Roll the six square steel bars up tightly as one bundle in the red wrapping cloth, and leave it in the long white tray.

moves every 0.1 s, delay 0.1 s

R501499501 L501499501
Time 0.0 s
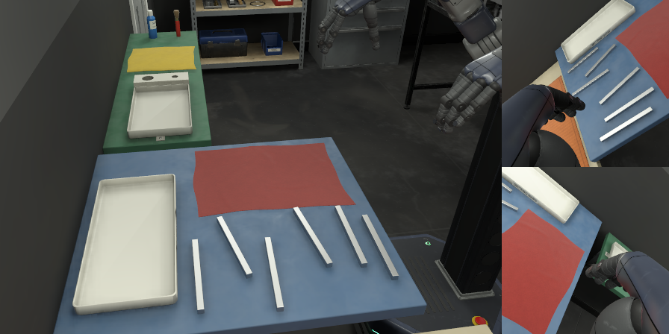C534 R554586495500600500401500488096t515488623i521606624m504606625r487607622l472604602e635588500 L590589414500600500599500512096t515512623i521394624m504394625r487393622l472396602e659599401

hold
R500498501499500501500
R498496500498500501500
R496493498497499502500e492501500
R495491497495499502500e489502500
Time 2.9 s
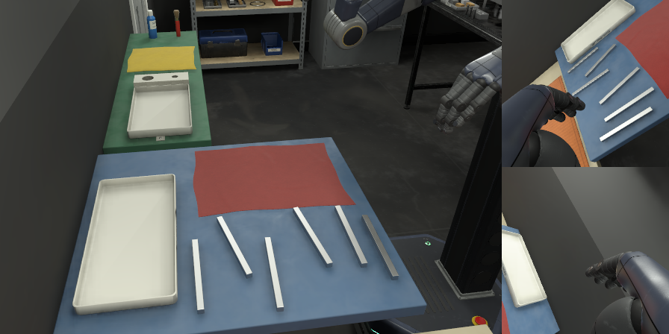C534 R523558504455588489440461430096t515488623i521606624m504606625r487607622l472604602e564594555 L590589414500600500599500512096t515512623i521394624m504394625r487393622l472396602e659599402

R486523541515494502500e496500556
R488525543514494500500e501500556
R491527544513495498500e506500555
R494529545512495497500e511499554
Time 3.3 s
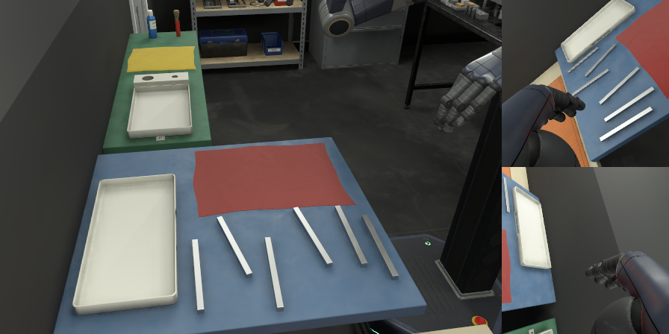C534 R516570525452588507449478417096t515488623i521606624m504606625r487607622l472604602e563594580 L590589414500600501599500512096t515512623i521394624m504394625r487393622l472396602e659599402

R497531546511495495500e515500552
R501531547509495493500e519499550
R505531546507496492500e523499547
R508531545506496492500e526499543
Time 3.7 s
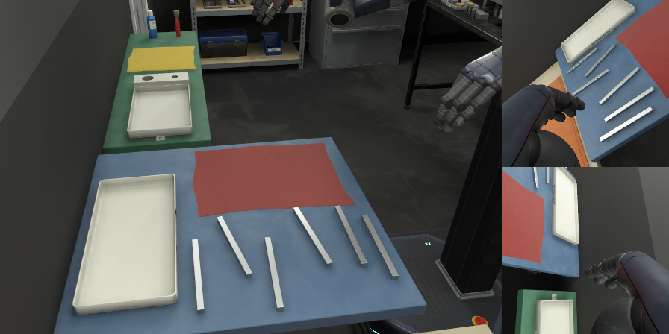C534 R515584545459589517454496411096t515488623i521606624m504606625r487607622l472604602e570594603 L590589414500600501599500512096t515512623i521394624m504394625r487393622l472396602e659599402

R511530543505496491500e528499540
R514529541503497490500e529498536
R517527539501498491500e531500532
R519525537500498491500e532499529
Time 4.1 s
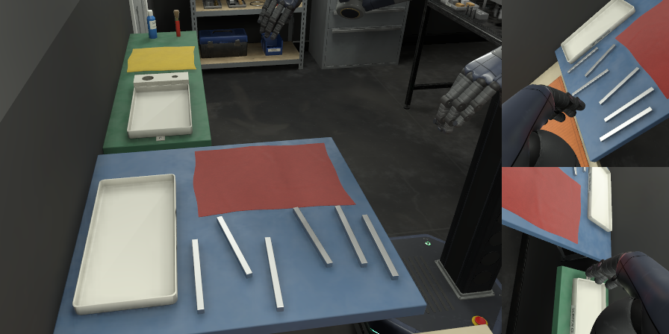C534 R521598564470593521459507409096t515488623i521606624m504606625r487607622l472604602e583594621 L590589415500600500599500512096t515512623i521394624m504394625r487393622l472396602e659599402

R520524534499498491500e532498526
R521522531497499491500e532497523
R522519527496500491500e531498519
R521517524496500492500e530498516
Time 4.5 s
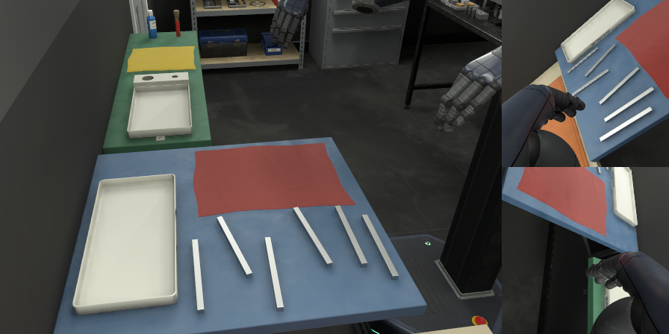C534 R529607576481596518463510408096t515488623i521606624m504606625r487607622l472604602e598594633 L590589415500600500599500512096t515512623i521394624m504394625r487393622l472396602e659599401

R521516521496500493500e529499513
R520514519496501494500e527499511
R519511516495501495500e525499509
R518509514495501495500e523499507
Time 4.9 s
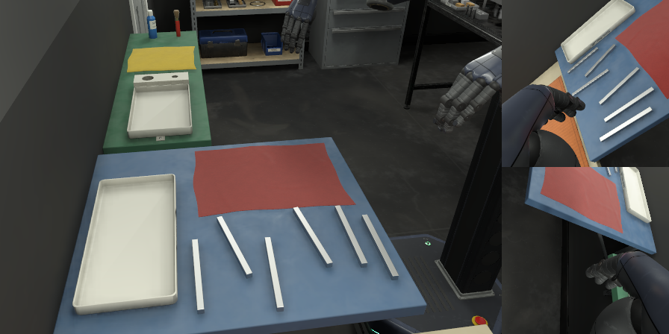C534 R540615586492599511463507407096t515488623i521606624m504606625r487607622l472604602e611593638 L590589415500600500599500512096t515512623i521394624m504394625r487393622l472396602e659599402

R517508512495501496500e520499505
R514507509496501496500e517500504
R512506507496501497500e515499503
R510504506497501498500e513498503
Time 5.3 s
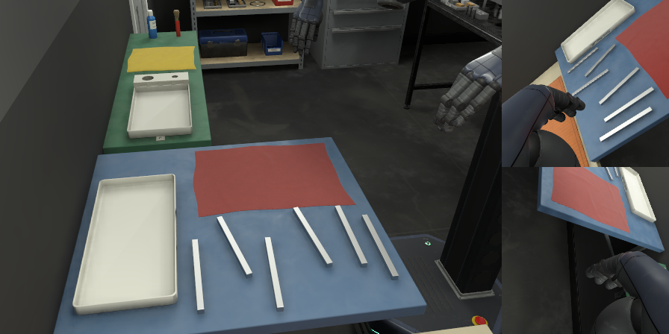C534 R546618590497600504462503408096t515488623i521606624m504606625r487607622l472604602e621593641 L590589415500600500599500512096t515512623i521394624m504394625r487393622l472396602e659599402

R508503505498501499500e510499502
R506502503498501499500e507500501
R504501501
R502500501
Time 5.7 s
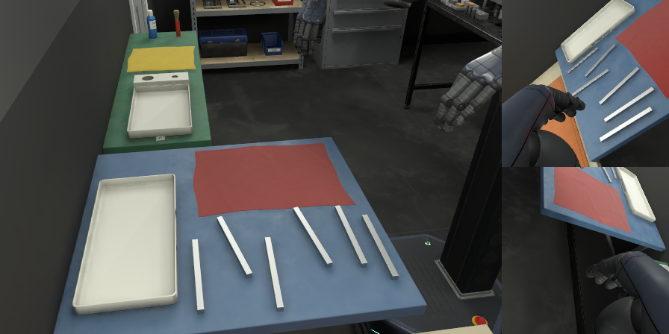C534 R550620592500600500460500408096t515488623i521606624m504606625r487607622l472604602e625593641 L590589415500600500599500512096t515512623i521394624m504394625r487393622l472396602e659599401

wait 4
R502499500
hold
hold
hold
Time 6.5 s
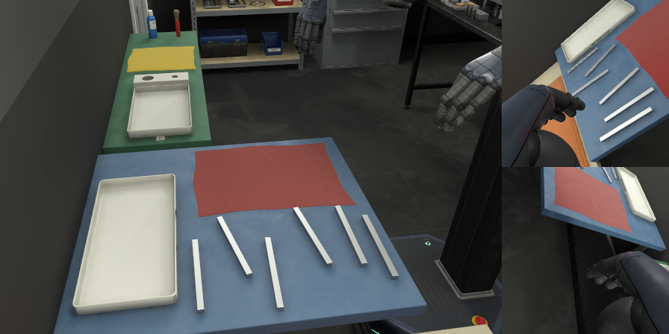C534 R550620592500600500460500408096t515488623i521606624m504606625r487607622l472604602e626593641 L590589415500600500599500512096t515512623i521394624m504394625r487393622l472396602e659599402

hold
L502501500
L503504500501499499500
L504506499501498498500
L505509499502498498500e507503504
L506512499503498497500e510504505
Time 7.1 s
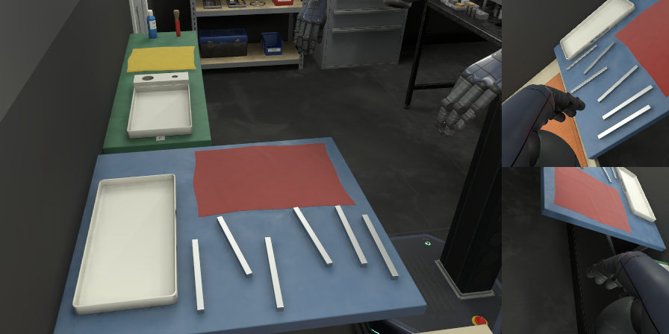C534 R550620592500600500460500408096t515488623i521606624m504606625r487607622l472604602e626593641 L591590414502600501599498514096t515512623i521394624m504394625r487393622l472396602e659600402

L507515499504497497500e510506507
L508517499504496496500e511507508
L510520499505496495500e513508509
L511522500506496495500e515509511
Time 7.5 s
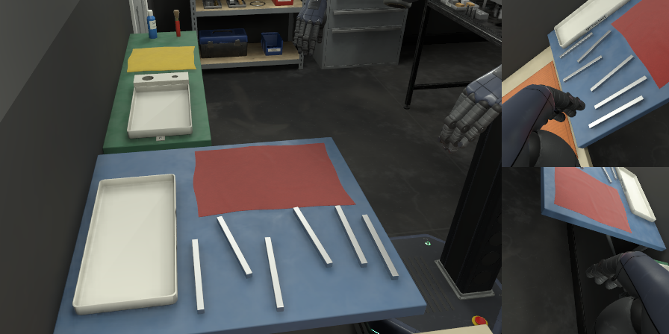C534 R550620592500600500460500408096t515488623i521606624m504606625r487607622l472604602e626593641 L593597414507600507598492518096t515512623i521394624m504394625r487393622l472396602e664603405

L512524502506495495500e515510513
L514526503507495494500e516511515
L515528505508495494500e517511517
L514529508509495494500e517512519
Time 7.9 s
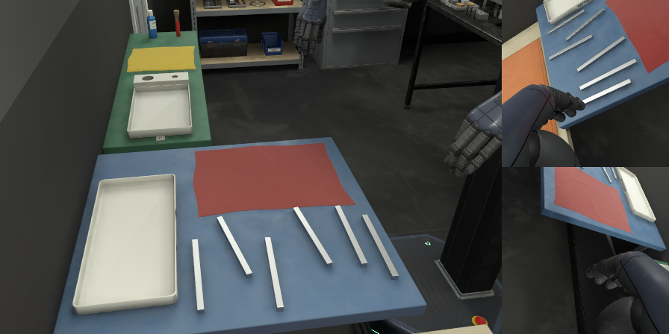C534 R550620592500600500460500408096t515488623i521606624m504606625r487607622l472604602e626593641 L599608415515597517595481523096t515512623i521394624m504394625r487393622l472396602e671607411

L514530511509495494500e516513521
L514531513510495495500e516513523
L514531517511495495500e515514525
L513530520511495495500e513514527
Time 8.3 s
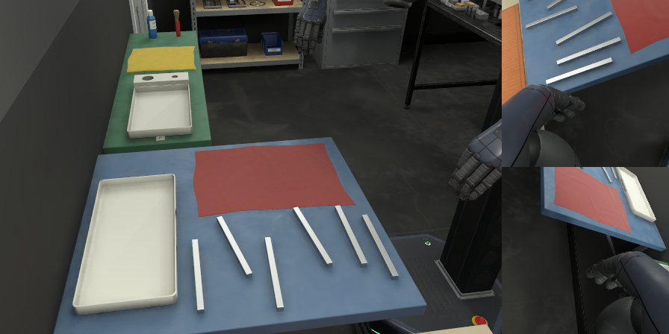C534 R550620592500600500460500408096t515488623i521606624m504606625r487607622l472604602e626593641 L605621420522592532591469527096t515512623i521394624m504394625r487393622l472396602e679613420

L511529523512495496500e511514529
L508527527512495497500e510515531
L505525530512495498500e507515532
L502522533513496500500e504515533
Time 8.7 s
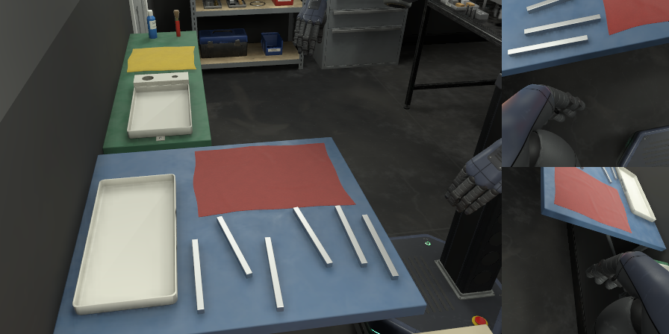C534 R550620592500600500460500408096t515488623i521606624m504606625r487607622l472604602e626593641 L610634431524583550587458527096t515512623i521394624m504394625r487393622l472396602e684619433

L498519534513497501500e501515533
L493515536513497502500e497514533
L489511536512497503500e493514533
L485506536511498504500e489514532
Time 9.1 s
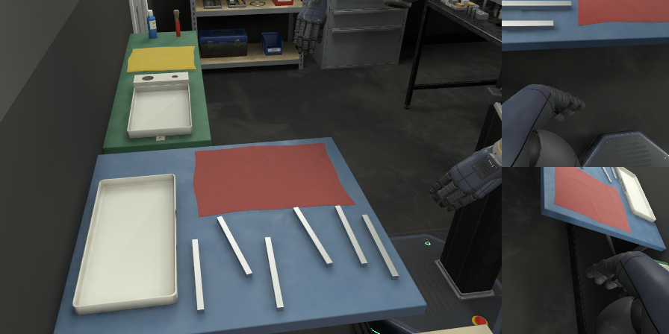C534 R550620592500600500460500408096t515488623i521606624m504606625r487607622l472604602e626593641 L609643447521571567585453523096t515512623i521394624m504394625r487393622l472396602e685626448

L480501535511499506500e486514530
L476497533510499508500e483513528
L474492531509498509500e480512528
L471487528508499509500e477512524
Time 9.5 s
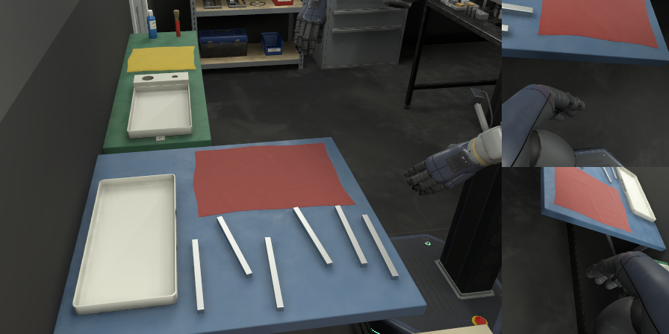C534 R550620592500600500460500408096t515488623i521606624m504606625r487607622l472604602e626593641 L600643463514560579589457517096t515512623i521394624m504394625r487393622l472396602e679632461

L469483524506499510500e473511519
L468480519504499512500e472510515
L468476515503500512500e471509511
L469473512501500512500e469508506
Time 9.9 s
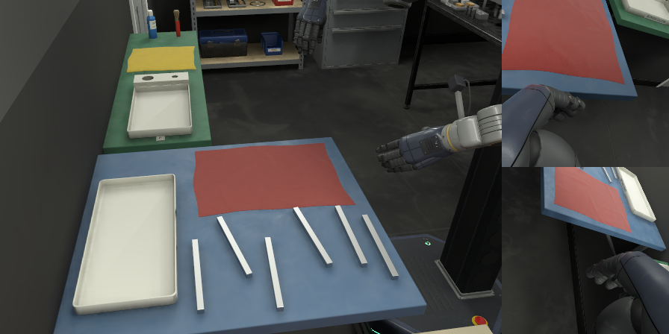C534 R550620592500600500460500408096t515488623i521606624m504606625r487607622l472604602e626593641 L588637474505554584593467515096t515512623i521394624m504394625r487393622l472396602e668637470

L469472508499500513500e470507502
L472471505497500513500e470506498
L474470502496500513500e471504494
L476471499494500512500
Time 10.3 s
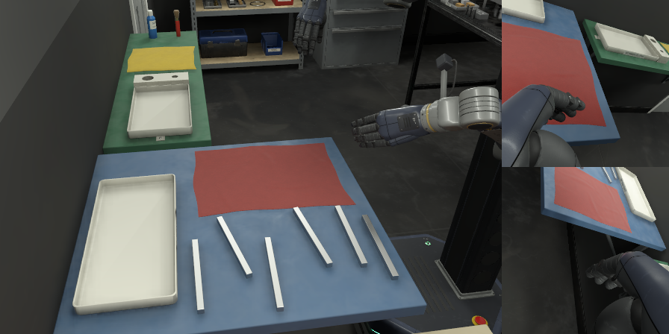C534 R550620592500600500460500408096t515488623i521606624m504606625r487607622l472604602e626593641 L572624480494554584598488514096t515512623i521394624m504394625r487393622l472396602e654640472

L479472497492500511500
L483474496491500510500e477500481
L485477494490499509500e482499476
L487480491489499509500e484498472
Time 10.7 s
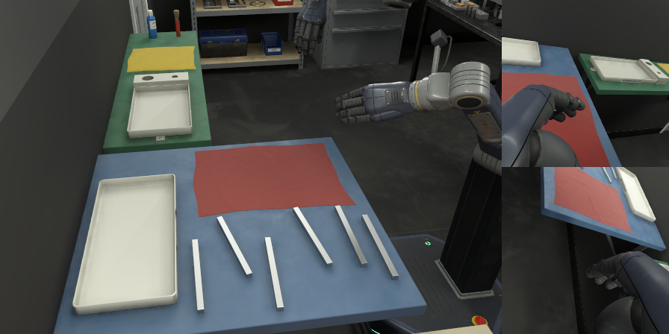C534 R550620592500600500460500408096t515488623i521606624m504606625r487607622l472604602e626593641 L561612479485561578599506514096t515512623i521394624m504394625r487393622l472396602e642641466

L490484492488500507500e487496472
L493488491487499505500e490494471
L495492490487499504500e494493470
L496496489487499503500e497493469
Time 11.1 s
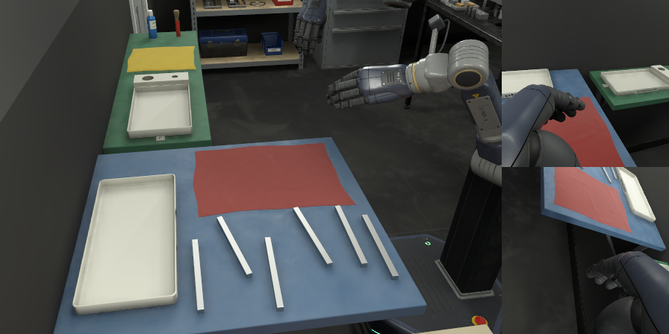C534 R550620592500600500460500408096t515488623i521606624m504606625r487607622l472604602e626593641 L556606475477573565597519513096t515512623i521394624m504394625r487393622l472396602e635639453

L498499488486499502500e500491469
L501503487486499501500e504490470
L502506487487499499500e507489471
L504509486488498498500e510487472
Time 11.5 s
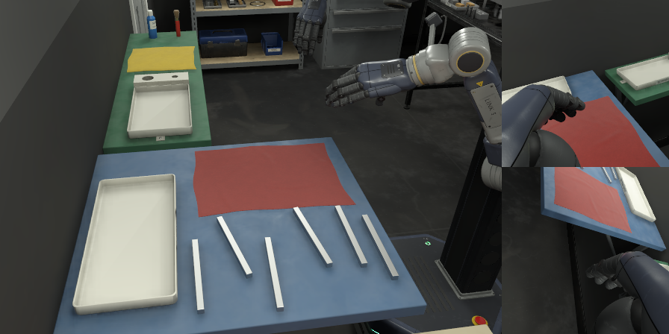C534 R550620592500600500460500408096t515488623i521606624m504606625r487607622l472604602e626593641 L554606469473584548596525510096t515512623i521394624m504394625r487393622l472396602e635635440

L505511485488498497500e512488474
L507513485488499496500e513487476
L508515485489499495500e515487477
L510516485490498495500e516487479
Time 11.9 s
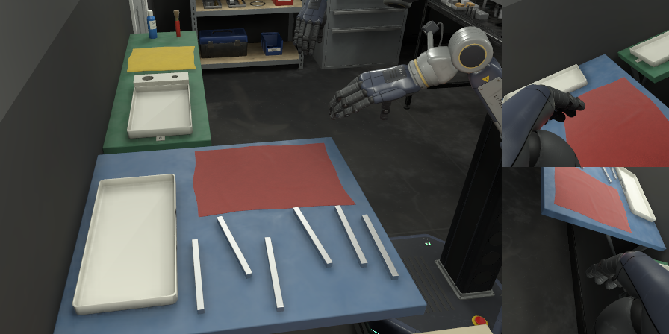C534 R550620592500600500460500408096t515488623i521606624m504606625r487607622l472604602e626593641 L556611462476592531597523507096t515512623i521394624m504394625r487393622l472396602e640630428

L511517485491498495500e517487481
L512517485492499494500e517487483
L512516485492499494500e516487486
L513516486493498494500e516488488
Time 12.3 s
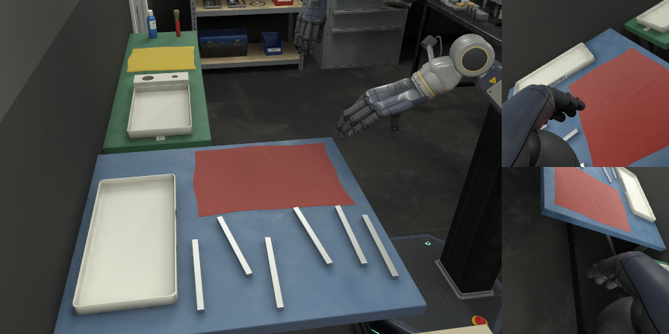C534 R550620592500600500460500408096t515488623i521606624m504606625r487607622l472604602e626593641 L560619455483597517599516507096t515512623i521394624m504394625r487393622l472396602e647624420

L513515488494498494500e515488489
L513514489495499495500e514489491
L513513490496499495500e513490493
L512512491496499495500e511491494
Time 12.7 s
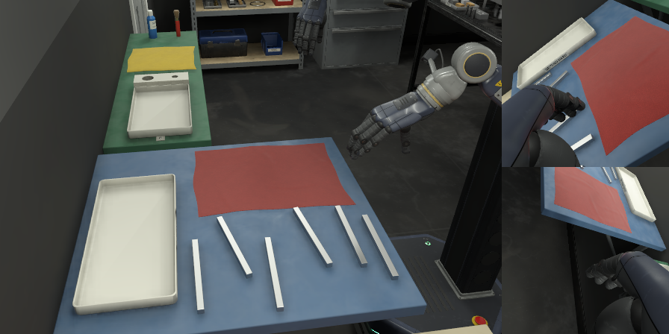C534 R550620592500600500460500408096t515488623i521606624m504606625r487607622l472604602e626593641 L566626449491599507599508508096t515512623i521394624m504394625r487393622l472396602e655619416

L511510492497499496500e510492495
L510508493497499497500e509494496
L509507495498499497500e506495497
L507505496499499497500e504495498
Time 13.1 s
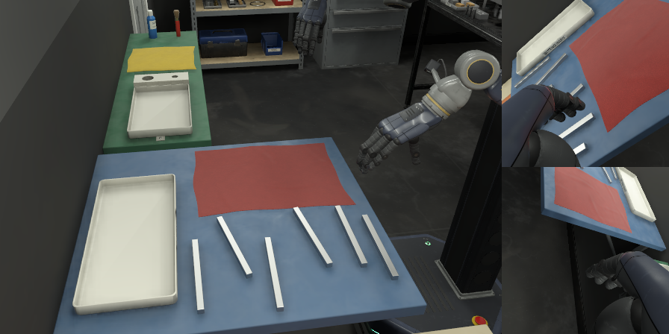C534 R550620592500600500460500408096t515488623i521606624m504606625r487607622l472604602e626593641 L570631445497600502600503510096t515512623i521394624m504394625r487393622l472396602e660616413

L505503497499499498500e503497499
L503502498e502498499
Le500500499
hold
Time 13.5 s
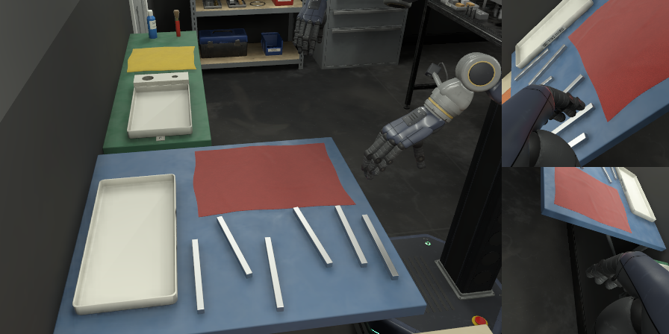C534 R550620592500600500460500408096t515488623i521606624m504606625r487607622l472604602e626593641 L572633444500600500599500511096t515512623i521394624m504394625r487393622l472396602e661615413

hold
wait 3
L502499500
hold
hold
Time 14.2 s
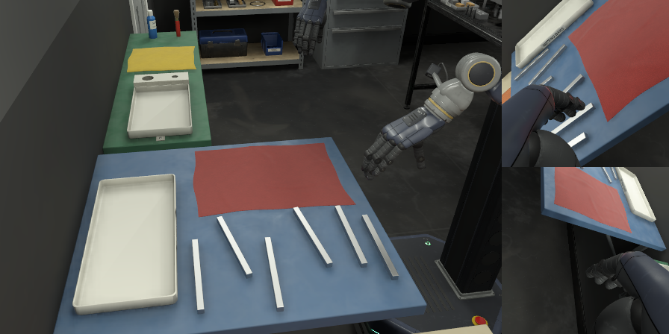C534 R550620592500600500460500408096t515488623i521606624m504606625r487607622l472604602e626593641 L572632444500600500599500511096t515512623i521394624m504394625r487393622l472396602e661615413

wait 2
Li501500500r500511501l500502501
Li502500500m501500500r500542494l502524507
Lm502500500r502564467l506554496
Li502500500r503553447l507562468
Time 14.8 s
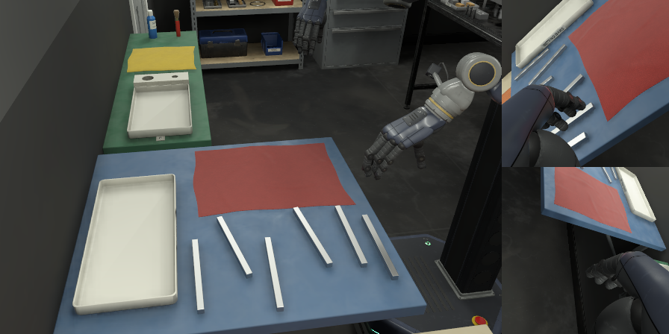C534 R550620592500600500460500408096t515488623i521606624m504606625r487607622l472604602e626593641 L573632444500600500599500511096t515512623i522395624m504394625r487408622l472401605e661615413

Lr502526452l504540454
Lr501504475l502514464
hold
Lr500500498l501500497
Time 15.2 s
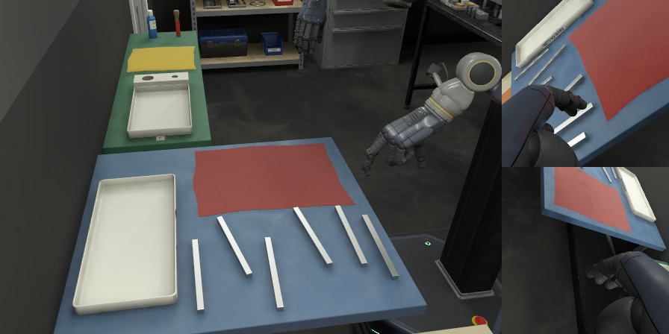C534 R550620592500600500460500408096t515488623i521606624m504606625r487607622l472604602e626593641 L573632444500600500599500511096t515512623i524395624m506394625r490460568l478462565e661615413

Ll501500498
Ri501500500r500489501l500498501 Ll501500498
Ri502500500m501500500r500458494l502476507 Lr500499499
Rm502500500r502436467l506446496 Ll500500498
Ri502500500m502500500r503447447l507438468
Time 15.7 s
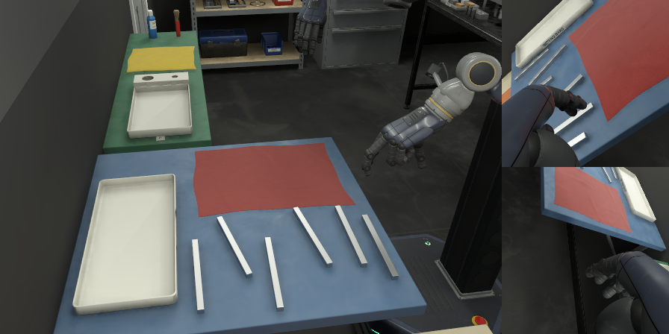C534 R550620592500600500460500408096t515488623i522605624m504606625r487580621l473591608e626593641 L573632444500600500599500511096t515512623i524395624m506394625r490460566l479462562e661615413

Rr502475452l504460454
Rl502486464 Ll500499499
Rr500500493
Rr500500498l501500497 Lt500499500i500501500m500501500
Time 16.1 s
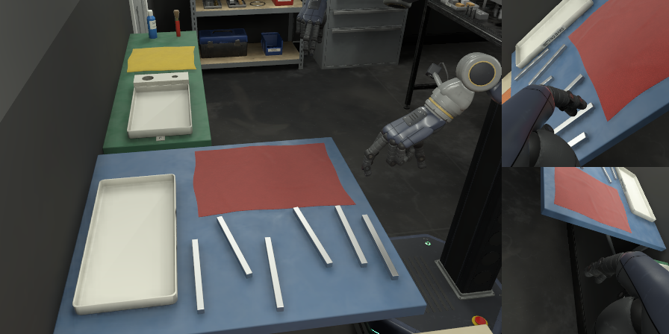C534 R550620592500600500460500408096t515488623i524605624m506606625r490540568l478538565e626593641 L573632444500600500599500511096t515512623i524395624m506394625r490459566l479461560e661615413

Rl501500498 L499502495t500491501i500512501m500509500
Rl501500498 L497504487t500489501i500515501m500512500
Rr500500499 L493508478t500485501i500514500m500512500
Rl500500498 L490512470t500488500i500512500m500512500
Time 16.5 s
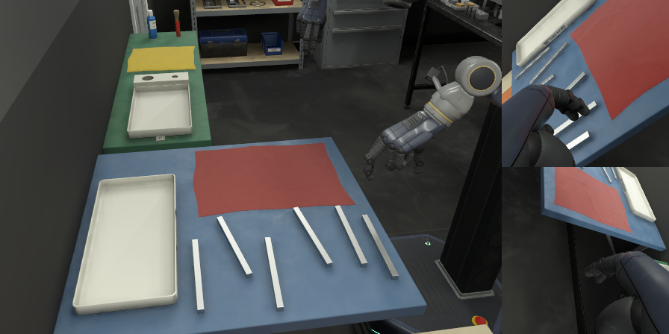C534 R550620592500600500460500408096t515488623i524605624m506606625r490540567l479538562e626593641 L571634440500600500599500511083t515503624i524407625m506403625r490459566l479461560e662614413

L487515462t500488500i500512500m500512500
L484517456t500486500i500513500m500512500
Rl500501499 L485517456t500487500i500512500m500512500
L486515460t500489500i500512500m500512500e496494494
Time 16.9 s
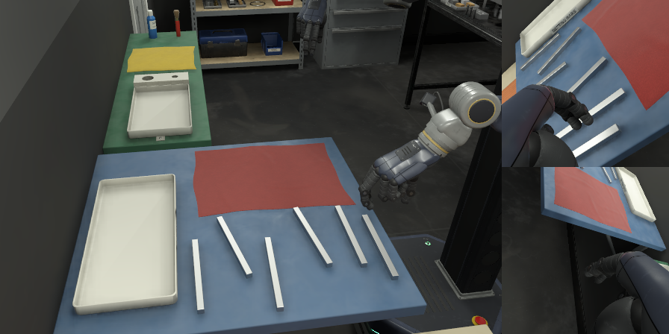C534 R550620592500600500460500408096t515488623i524605624m506606625r490540566l479538561e626593641 L564641423501600500599499511053t515487624i524422625m506417625r490459566l479461560e664613412

L489512468t500491500i500505500m500512500e496494494
L493508477t500493500i500504500m500505500
L496505487t500497500m500505500
Lt500501500i500501500m501500500
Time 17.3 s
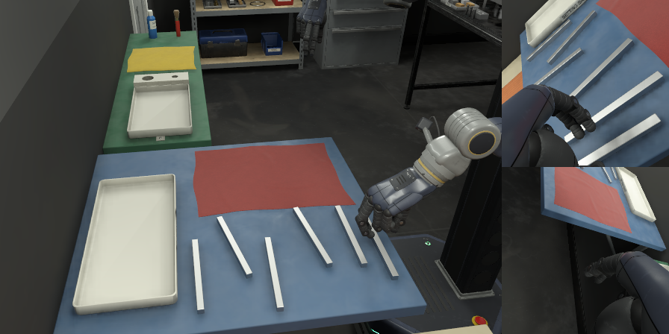C534 R550620592500600500460500408096t515488623i524605624m506606625r490540566l478539560e626593641 L559646410500600500599500511032t515477624i524430625m506429625r490459566l479461560e662611410

Lt501491498i499506499m500506498r500500499l500500499
Lt500499500i500501500m500501500r500501500l501500500
Lt501489498i499505499m500505499r500500499l500500499
L501501500t499503501i500497501m500499501r500500501l501500500
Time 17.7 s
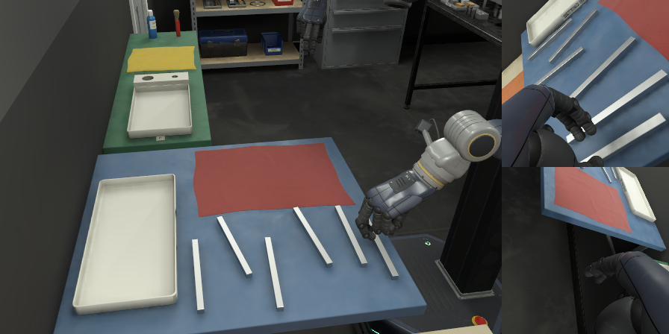C534 R550620592500600500460500408096t515488623i524605624m506606625r490540566l478539560e626593641 L559646410500600500599500511024t516472624i523434625m506433624r490460566l479461559e661611410

L501503500i500498500
L502505500t499505501
L502506501500501500500
L501505501m500499500
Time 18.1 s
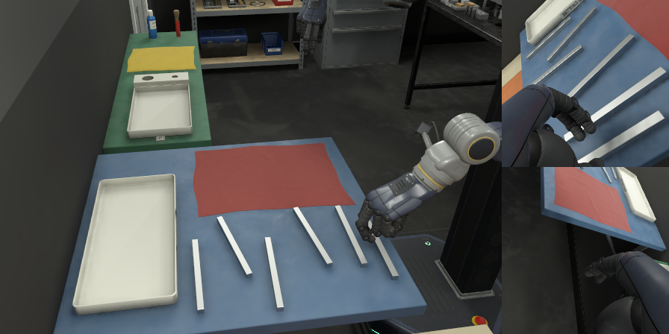C534 R550620592500600500460500408096t515488623i524605624m506606625r490540566l478539560e626593641 L559648410500600500599500511027t515474624i523432625m506432625r490460566l479461559e662612411

L501505500
L501505500
L501505500
L501505500
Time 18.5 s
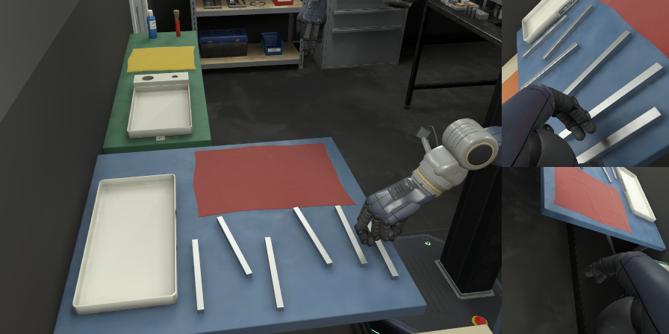C534 R550620592500600500460500408096t515488623i524605624m506606625r490540566l478539560e626593641 L559650410500600500600500510028t515475624i523432625m506432625r490460566l479461559e662613412

L501505500
L501505500
L501505500
L501505500
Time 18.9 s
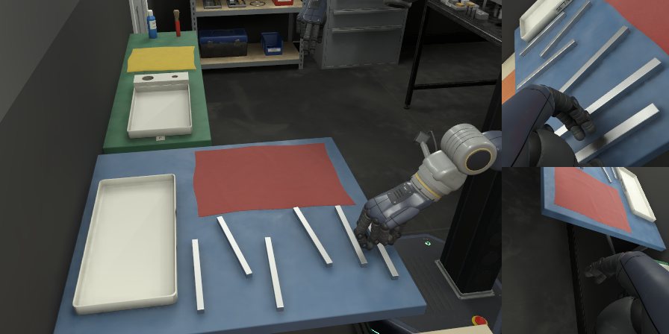C534 R550620592500600500460500408096t515488623i524605624m506606625r490540566l478539560e626593641 L559653410500600500600500510028t515475624i523432625m506431625r490460566l479461559e662614413

L501505500
L501506500
L501499500
hold
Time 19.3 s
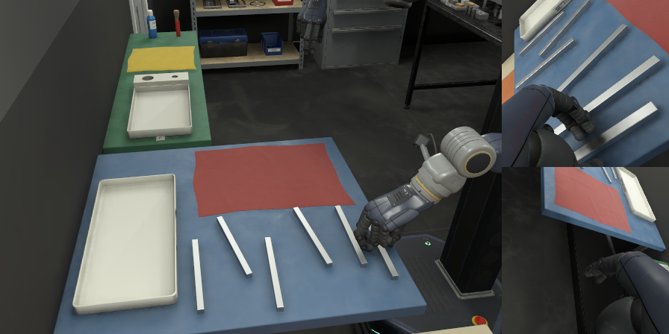C534 R550620592500600500460500408096t515488623i524605624m506606625r490540566l478539560e626593641 L560654410500600500600500510027t515474624i523432625m506432625r490460566l479461559e662615413

hold
hold
hold
hold
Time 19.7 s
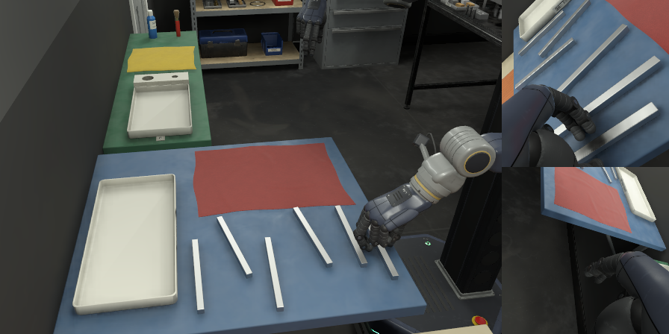C534 R550620592500600500460500408096t515488623i524605624m506606625r490540566l478539560e626593641 L559654410500600500600500510028t515474624i523432625m506432625r490460566l479461559e662615413

Lt500495500i500504500m500505500
L501500500
L501501500
Lt500496500i500504500m500505500
